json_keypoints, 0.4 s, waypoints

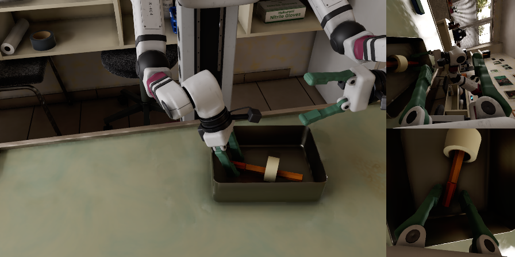R 537 -66 24, 20 33 -92, 88 -47 2, 37. L 561 70 212, 4 -99 -9, 0 -9 100, 88. Camera 1105 -262 672, -73 13 -67, 18 98 -1
{"right": {"points": [513.0, -106.0, 134.6, 512.2, -52.5, 23.5, 562.5, -79.3, 24.8]}, "left": {"points": [556.1, 189.4, 222.7, 561.4, 65.1, 265.7, 561.4, 75.0, 158.0]}}

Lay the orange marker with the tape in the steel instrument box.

{"right": {"points": [513.0, -106.0, 152.4, 511.7, -52.1, 41.2, 563.2, -79.6, 42.7]}, "left": {"points": [556.1, 189.4, 222.7, 561.4, 65.1, 265.7, 561.4, 74.9, 157.9]}}
